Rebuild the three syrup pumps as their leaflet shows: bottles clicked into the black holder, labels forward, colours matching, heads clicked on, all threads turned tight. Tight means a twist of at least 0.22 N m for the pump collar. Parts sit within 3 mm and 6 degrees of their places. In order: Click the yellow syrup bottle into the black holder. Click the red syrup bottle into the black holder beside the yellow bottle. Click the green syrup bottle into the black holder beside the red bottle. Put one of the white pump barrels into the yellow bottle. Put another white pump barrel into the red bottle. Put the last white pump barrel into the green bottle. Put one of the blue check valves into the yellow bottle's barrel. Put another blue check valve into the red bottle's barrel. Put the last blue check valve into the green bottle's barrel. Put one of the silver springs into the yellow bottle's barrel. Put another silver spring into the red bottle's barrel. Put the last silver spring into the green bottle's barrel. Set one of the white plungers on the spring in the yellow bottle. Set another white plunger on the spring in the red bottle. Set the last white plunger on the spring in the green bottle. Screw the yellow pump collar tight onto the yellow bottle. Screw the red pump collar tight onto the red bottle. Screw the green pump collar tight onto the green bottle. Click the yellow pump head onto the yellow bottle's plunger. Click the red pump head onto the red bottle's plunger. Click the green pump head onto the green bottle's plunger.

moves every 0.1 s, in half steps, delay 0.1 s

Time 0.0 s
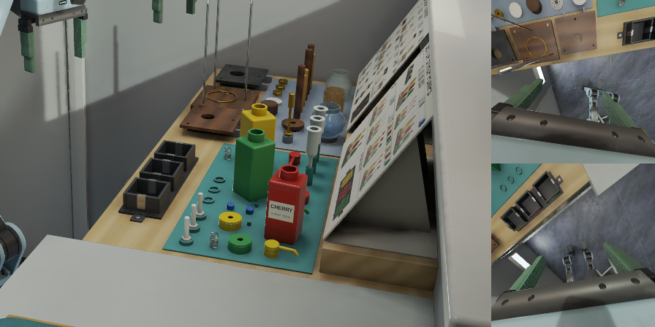C525 R420613588500600500444500417110e354571549 L467615692500600499444500417110e428566759

hold
R500492500e506512497 L500492500e496488500
R499476502e512522495 L499476502e489464498
R497462501498500499500e515518497 L500460500498500499500e486444496
R498456499e512506503 L500456500e486436496
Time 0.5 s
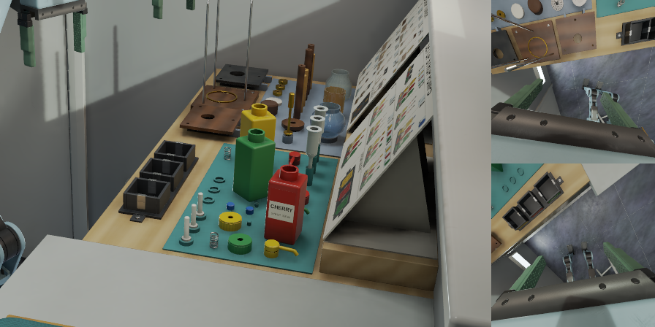C525 R420608589500600500445500417110e356574549 L467610692501600499444499417110e426560759

R501462498e510500506 L500462500e490440494
R503480499e510506506 L500480500502500501500e495458493
R503500499501500503500e508516502 L500498500e500482493
Re504512500
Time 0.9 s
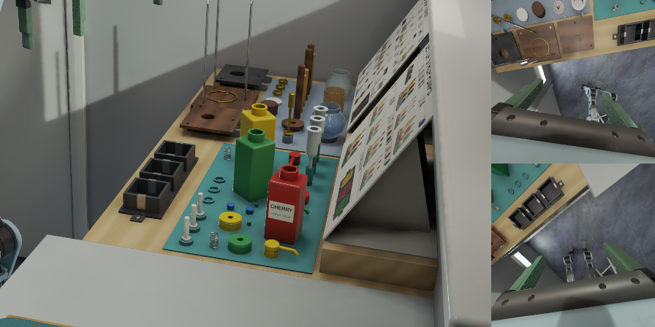C525 R420603589500600500445500417110e358574550 L467605692501600499444500417110e425551758

hold
L500496500
hold
B501499500
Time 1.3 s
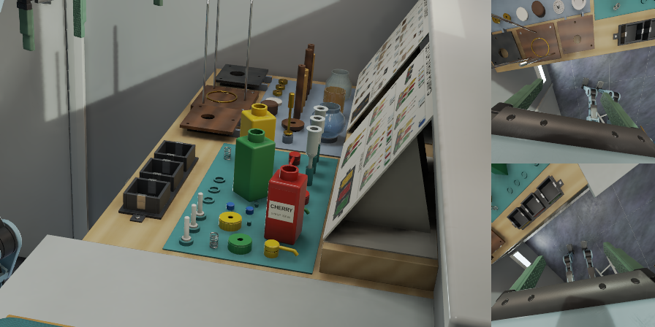C525 R420603588499600500445500417110e359575550 L467605692501600499444499417110e425551758

B504497502
B509493505
B515488508
R500502496 B520483510
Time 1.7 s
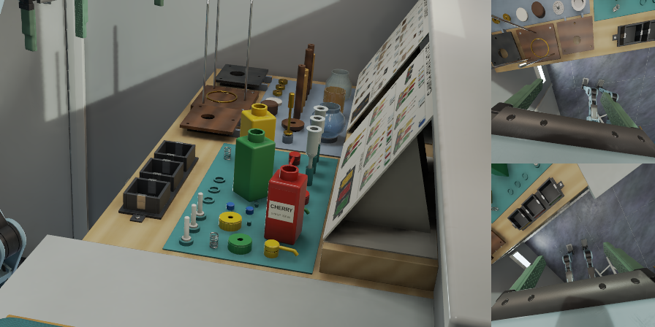C525 R423603586499600500446500416110e362575546 L468605690501600499445499416110e425551755

B525479512
B530476515
B534473517
B537470519
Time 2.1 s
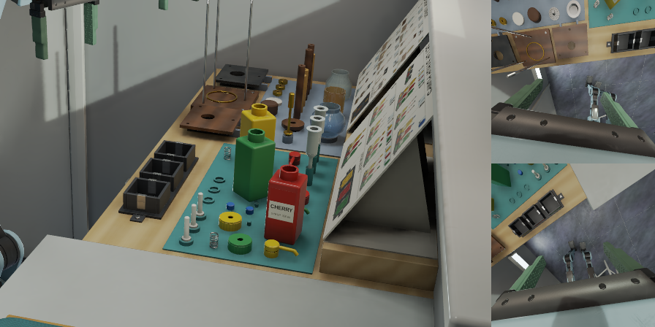C525 R429603576499600500449500414110e368575536 L470605682501600499448499414110e425551747

B541468520
B543466522
B545465522
B546464523
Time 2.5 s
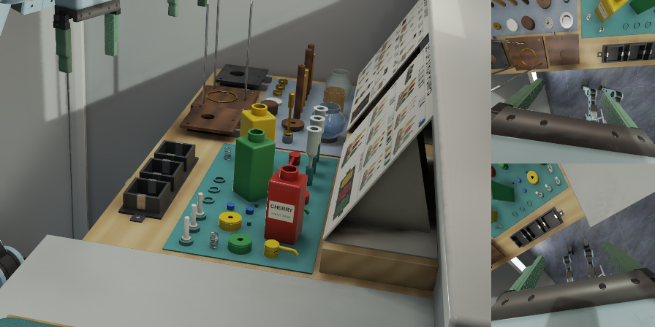C525 R442603561499600500454500411110e383575519 L477605670501600499454499411110e427551732

B547463523
B547463524
B545464523
B544465522
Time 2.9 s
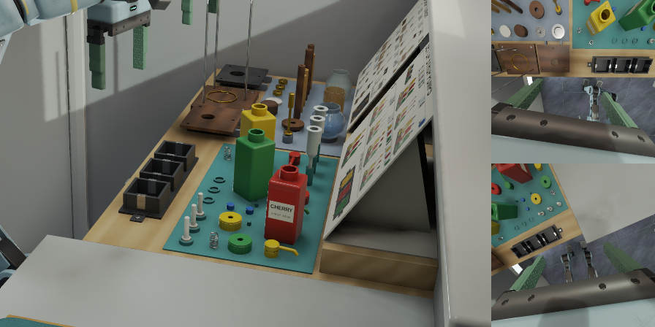C525 R459603543499600500461500408110e406575494 L485605654501600499461500408110e431551711

B542466521
B539469520
B536472518
B532474516
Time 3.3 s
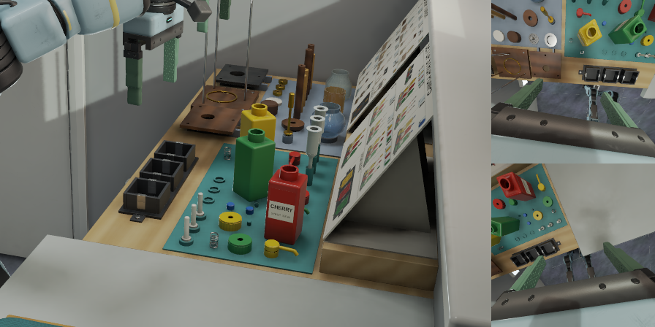C525 R473604531499600500467500406110e423575479 L492605643501600499466500406110e435551696

B528477514
B523482511
B518486509
B512490506
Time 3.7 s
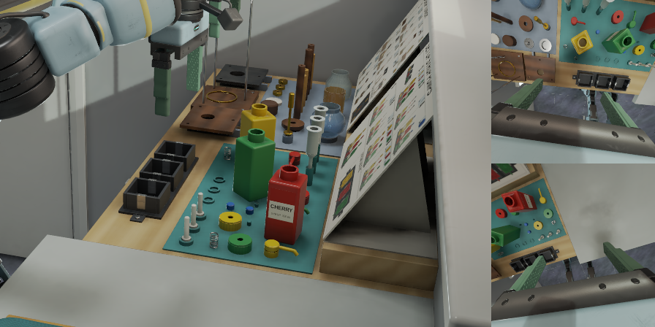C525 R482604524499600500470500404110e434575470 L497605636501600499470500405110e438551687

B507494504
hold
hold
hold
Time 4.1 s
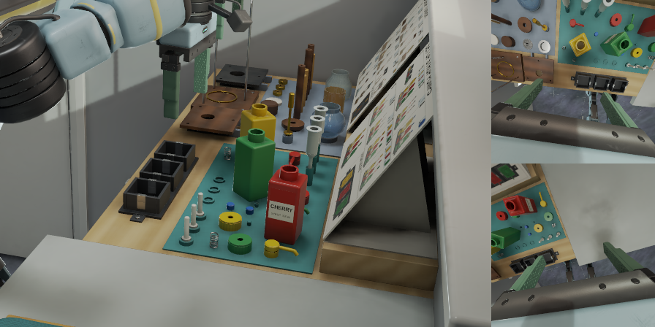C525 R484603523499600500471500404110e436575468 L498605636501600499471500404110e439551686

hold
hold
hold
hold
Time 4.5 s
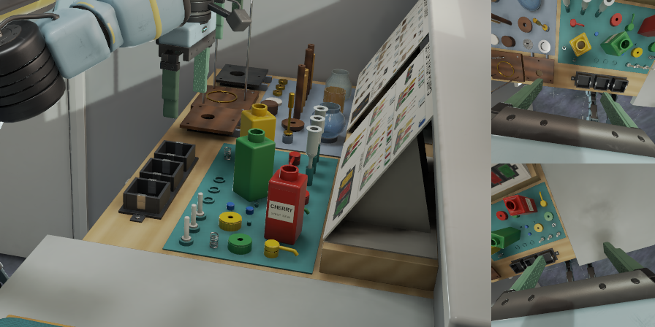C525 R484603523499600500471500404110e436575468 L498605636501600499471500404110e439551686

L500500504
L499500509498498499500
L498498511
L498498515498498499500e488504509
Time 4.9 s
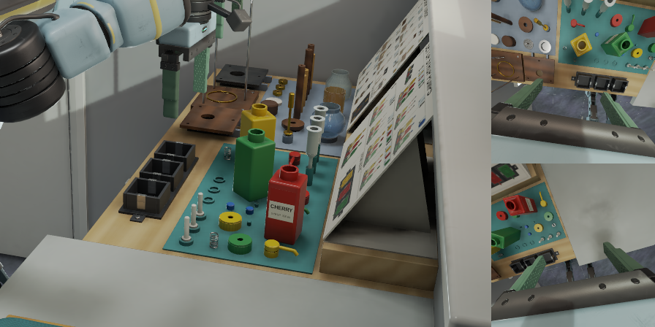C525 R484603523499600500471500404110e436575468 L498605637501600498471499404110e438552687

L498498520497496498500e484504512
L497498521496496500500e484510516
L495500525496496500500e483514518
L496502528494494499500e482516520
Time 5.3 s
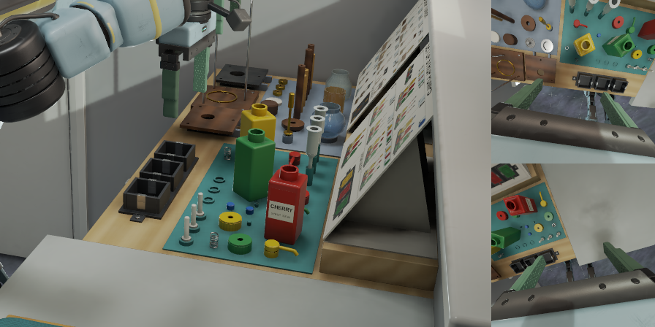C525 R484603523499600500471500404110e436575468 L497605642502600495474496403110e434554690

L496502528494494499500e481520521
L496504528492496498500e478524522
L494508527491496499500e477528524
L494508527491496499500e480530523
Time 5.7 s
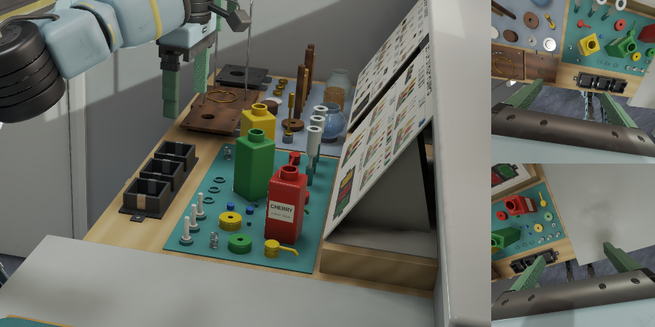C525 R484604523499600500471500404110e436575468 L496606648503599489478490403110e430559695

L493510524491498499500e480532523
L492514521488498500500e483538522
L493516517488500500500e485542522
L496520511487502499500e489544519
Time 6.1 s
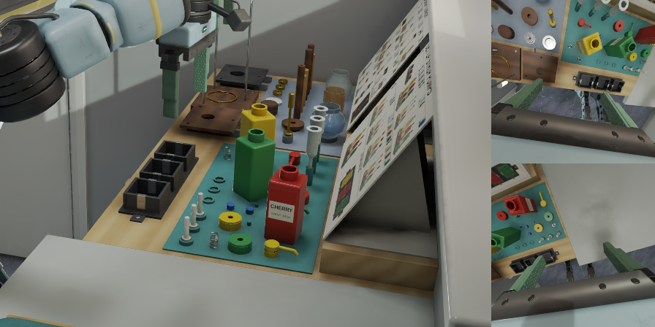C525 R484603523499600500471500404110e436575468 L495608652504598482479483404110e427565699

L497522505487504499500e494544515
L497522498487504499500e500548512
L499522490487506499500e506554510
L501520482487510499500e510548506
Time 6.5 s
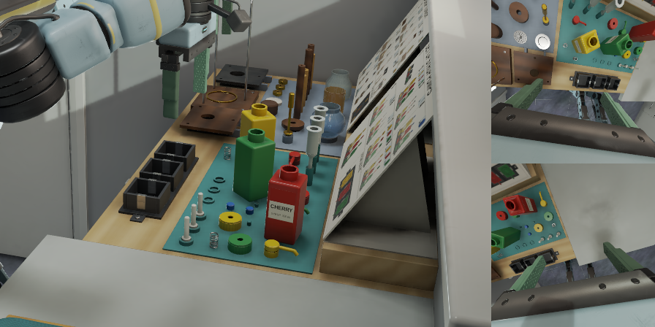C525 R484603523499600500471500404110e436575468 L494612653504596472476473407110e425575703

L504522477488512500500e514548504
L505520471488514500500e521550500
L507516465489516498500e527546497
L507516460489518498500
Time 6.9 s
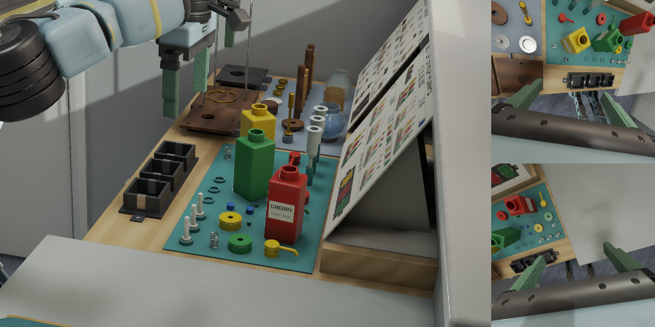C525 R484603523499600500471500404110e436575468 L495617646501592462466464413110e430588703

L506512457492520498500
Re501500498 L507510456495520497500e536528486
L508510458499522495500e537518484
L509508461501524494500e538512482
